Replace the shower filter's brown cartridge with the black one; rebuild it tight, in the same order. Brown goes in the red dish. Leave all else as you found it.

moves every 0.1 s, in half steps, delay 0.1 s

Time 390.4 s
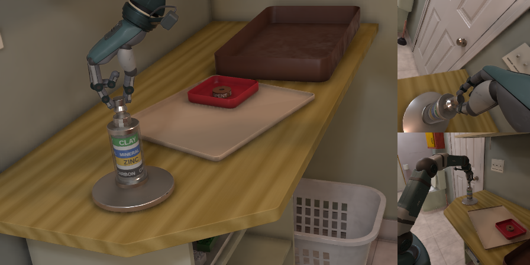C525 R454595496500600500401500488006t507531625i521559626m506544577e570538514

Rt510511497i497491497
Rt505500500i497501500
Rt503498500i498503500
Rt502496500i499505500
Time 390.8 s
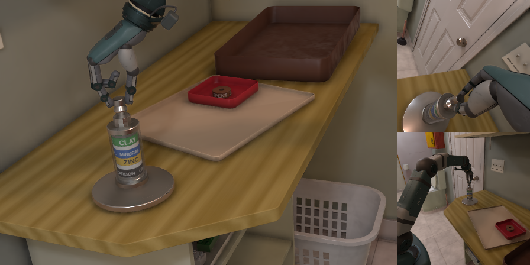C525 R454595496500600500401500488010t513528625i515561626m506544577e570538514

Rt499497500i502503500
Rt493500500i507501500
Rt487504500i512496500
Rt487508500i513493500
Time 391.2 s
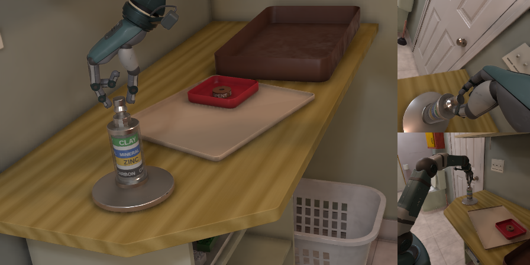C525 R454595496500600500401500488014t510526625i520564626m506544577e570538514

Rt492509499i508492499
Rt501509500i501492499
Rt507510500i495490498
Rt509510499i493490497
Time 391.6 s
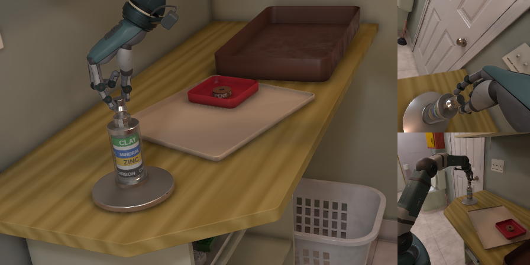C525 R454595496500600500401500488000t501535625i529556625m506544577e570538514

Rt509506500i494492498
Rt509505499i495493497
Rt510505499
Rt511506498i495493496
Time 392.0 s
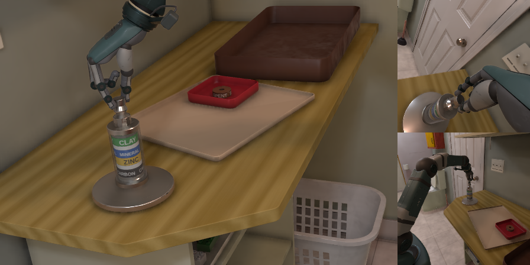C525 R454595496500600500401500488001t503534625i526556626m506544577e570538514

Rt511507498i494493496
Rt511508498i494492497
Rt511509498i495491497
Rt510510497
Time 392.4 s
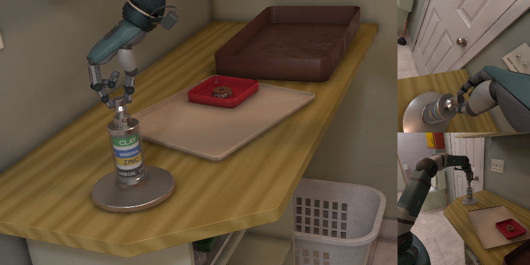C525 R454595496500600500401500488007t508530625i520560626m506544577e570538514

Rt509511497
Rt503499499i498502499
Rt502496500i498505500
Rt501497500i500505500
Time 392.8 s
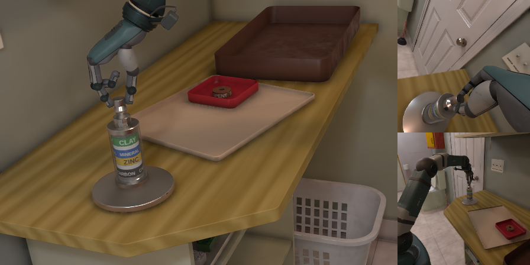C525 R454595496500600500401500488010t513528625i516561626m506544577e570538514

Rt496499500i505502500
Rt490502500i511498500
Rt486506500i513494500
Rt489508500i510492500
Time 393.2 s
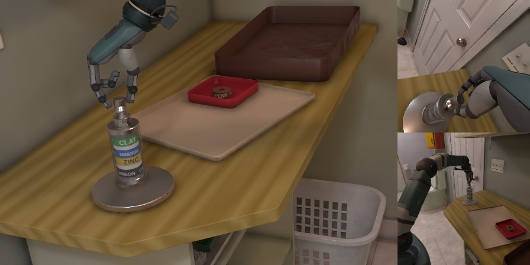C525 R454595496500600500401500488012t508527625i523563626m506544577e570538514

Rt496509499i503492499
Rt505510499i497491498
Rt509511499i493490497
Rt510506500
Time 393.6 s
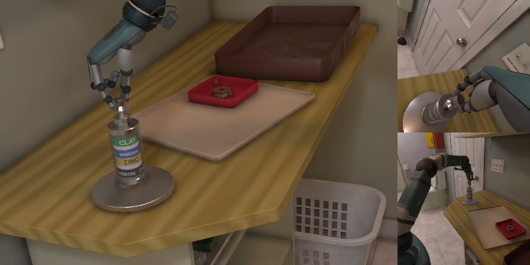C525 R454595496500600500401500488000t502536625i529555625m506544577e570538514

Ri495493498
Rt510505499i496493497
Rt510506499i495493497
Rt511506498i495493496
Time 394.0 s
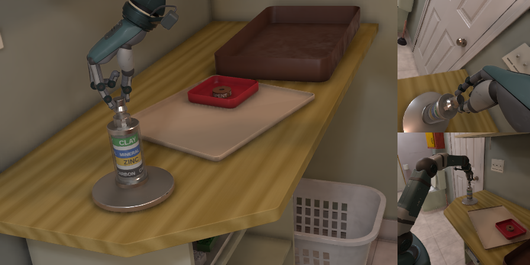C525 R454595496500600500401500488002t504534625i526557626m506544577e570538514

Rt511507498i494492496
Rt512508498i495492497
Rt512509498i495491497
hold
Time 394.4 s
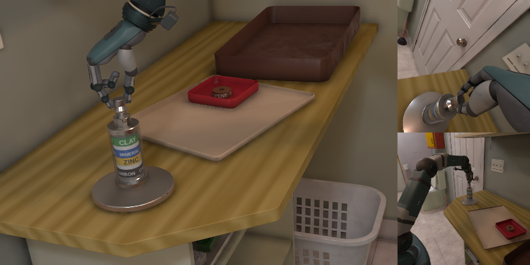C525 R454595496500600500401500488006t506531625i520559626m506544577e570538514

Rt508499500i497501500
Rt507496500i499504500
Rt507495500i499505500
Rt501497500i503504500
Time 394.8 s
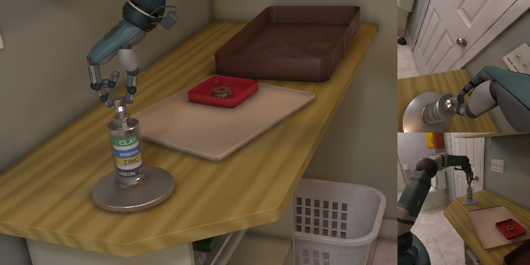C525 R454595496500600500401500488011t513527625i515562626m506544577e570538514

Rt492500500i508500500
Rt487505500i513496500
Rt487508500i513493500
Rt494509500i507492499
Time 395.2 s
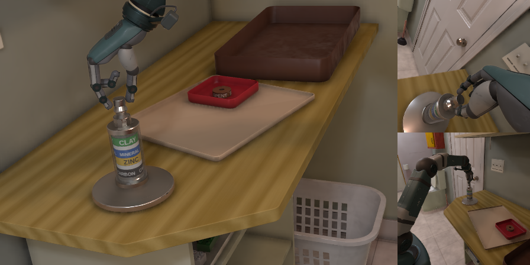C525 R454595496500600500401500488011t504528625i526562626m506544577e570538514

Rt502510499i499491498
Rt508511499i494489497
Rt509510499i493490497
Rt509505500i494493498
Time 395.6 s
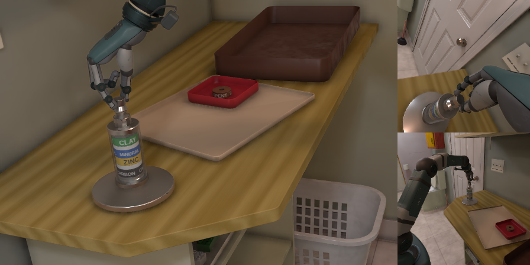C525 R454595496500600500401500488000t502536625i529555625m506544577e570538514

Rt510505500
Rt511505499i495493497
Rt512505499i495493497
Rt513506498i494493496
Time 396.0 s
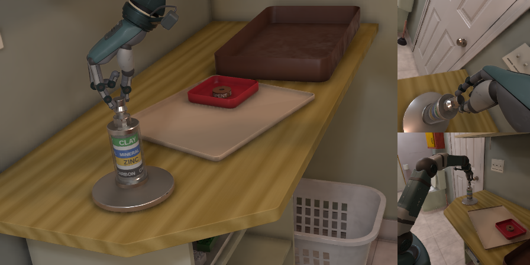C525 R454595495500600500401500488000t502535625i525556626m506544577e570538514

Rt514506498
Rt515507498i495493497
hold
Rt515509499
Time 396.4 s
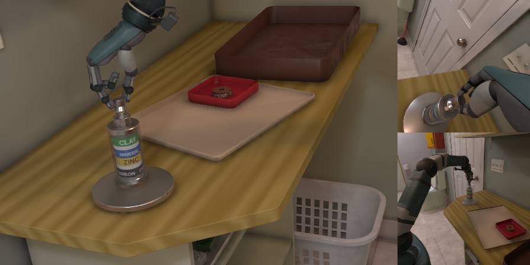C525 R454595495500600500401500487004t503532623i519558625m506544577e570538514

Rt512496501i497504500
Rt511493501i498506500
Rt508493501i500506500
Rt498498500i506502500
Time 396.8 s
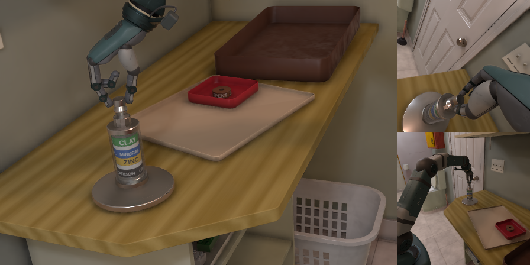C525 R454595496500600500401500488012t513527625i515563626m506544577e570538514

Rt489503500i511498500
Rt486507500i513493500
Rt491508500i509492500
Rt498509500i502492499
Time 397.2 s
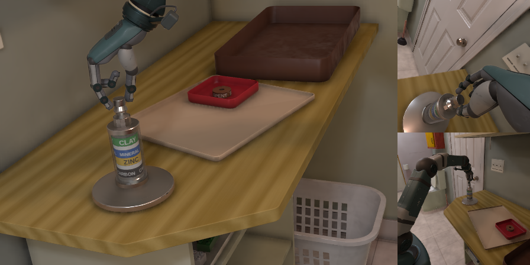C525 R454595496500600500401500488008t502529625i528561626m506544577e570538514

Rt506510500i496490498
Rt509511499i493489497
Rt510506500i495492498
Ri495493498
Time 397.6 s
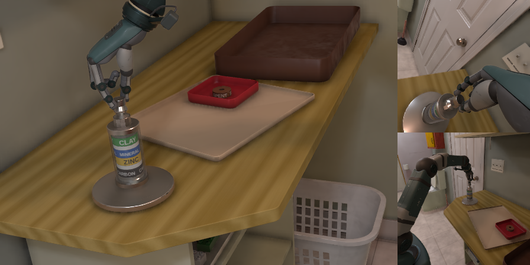C525 R454595496500600500401500488000t502536625i528555626m506544577e570538514

Rt510505499i495493497
Rt511505499i494493497
Rt512506498i494493496
Rt513505498i494494496
Rt515506499i495493497
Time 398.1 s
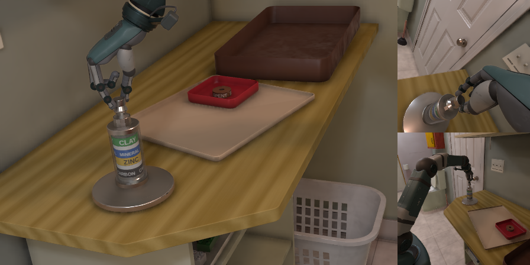C525 R454595495500600500401500488000t502535624i524556626m506544577e570538514

Rt516506499i496492497
hold
Rt512505499i499493497
Rt511498501i499499499
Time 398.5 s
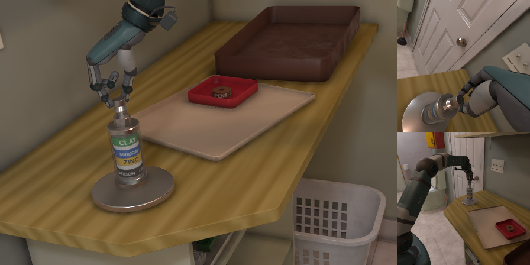C525 R454595496500600500401500488002t505534623i517559626m506544577e570538514

Rt510492502i498506500
Rt510491502
Rt507494501i499505500
Ri501502500
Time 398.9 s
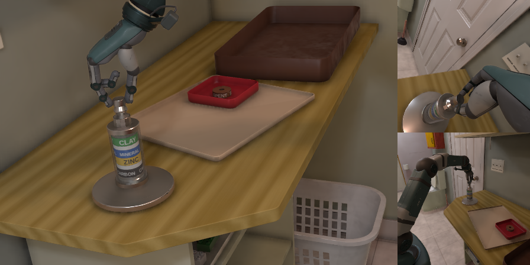C525 R454595496500600500401500488010t511528625i516562625m506544577e570538514

Rt499499500
Rt500501500i500501500
Rt500501500m500500499
Rt501502499i499502500m500499498
hold
R500496500t501495499i500507500m500499498
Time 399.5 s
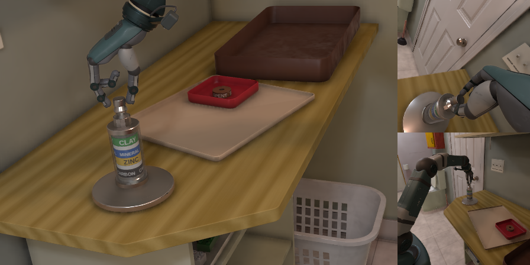C525 R454595496500600500401500488014t515526625i515566625m506544576e570538514

R500482500t500483500i500518500
R504466501t500482500i500518500
R522456504
R543458506
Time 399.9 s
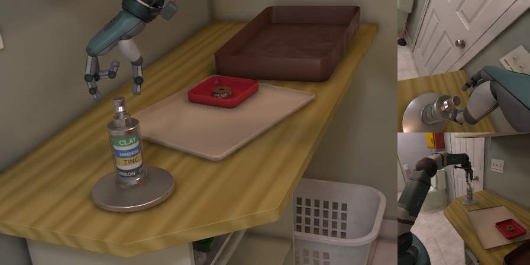C525 R455590496500600500401500488037t515511624i515583626m506543575e571538514

R571472509t500498500
R591486511
R595494512
R586498510
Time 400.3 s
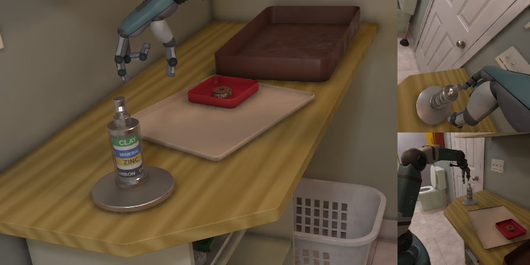C525 R468585498500600500401500488042t515508624i515586625m506543575e585527516

R565500508
R541500505
R520502503
hold
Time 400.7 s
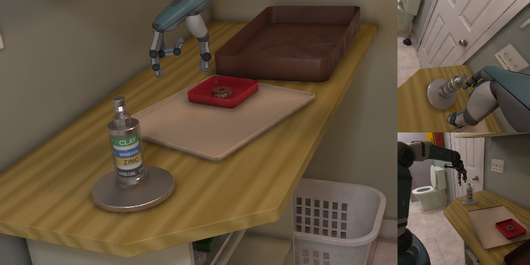C525 R483584499499600500401499488042t515508624i515586625m506543575e599521517

hold
hold
hold
hold
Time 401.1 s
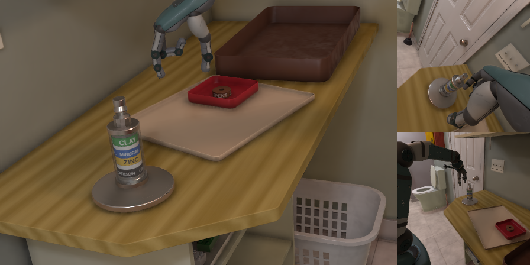C525 R484584499500600500401500488042t515508624i515586625m506543575e599521517

hold
hold
hold
hold
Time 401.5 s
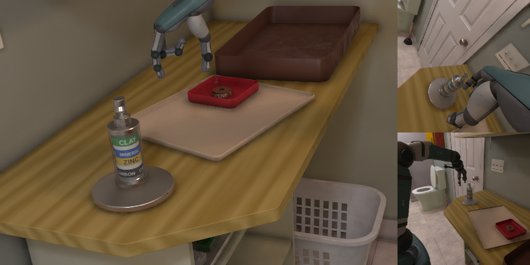C525 R484584499500600500401500488042t515508624i515586625m506543575e599521517

done
